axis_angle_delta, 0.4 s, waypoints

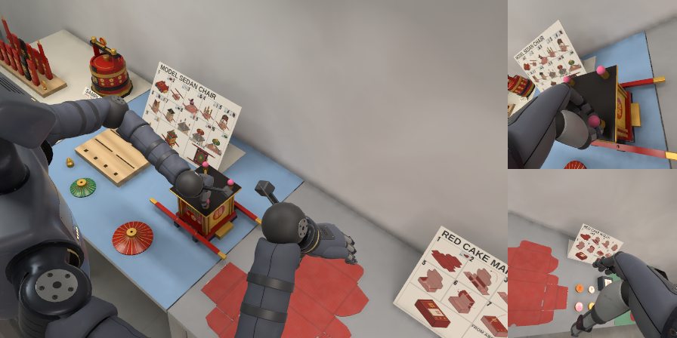R 540 -300 549, 0 0 -100, 100 0 0, 96, tips 15 -12 123, 21 106 124, 4 106 125, -13 107 122, -28 104 102. L 504 195 196, 0 0 -100, -61 -79 0, 5, tips 15 -31 124, 16 -57 125, 7 -45 63, -10 -43 56, -22 -42 51. Camera 160 -680 1353, 34 59 -73, 89 -45 6

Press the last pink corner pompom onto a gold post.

right position: 0.0 0.0 0.0
left position: -0.1 -0.1 -0.7; gripper: 0.0; thumb: 0.3 -2.0 -0.7; index: 0.3 2.0 -0.8; middle: 0.0 0.0 0.0; ring: 0.0 0.0 0.0; little: 0.1 0.1 0.0
